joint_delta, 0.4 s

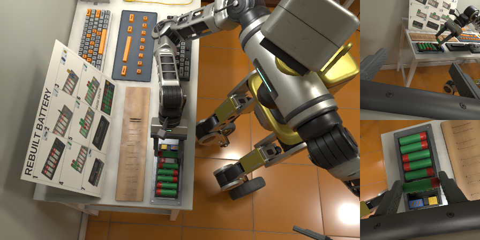R joints 43 29 -61 119 -132 75 9, 387 14 78, 26 51 -82, 90 -44 0, 64. L joints -41 31 76 117 130 -93 121, 224 407 238, 63 -72 -29, -74 -67 4, 110. Torso joints 384. Base. Camera 499 264 1059, -18 -32 -93, -92 40 4

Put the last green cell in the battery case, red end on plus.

R472488479468463462492492 L500500500499500500500500 B500500500
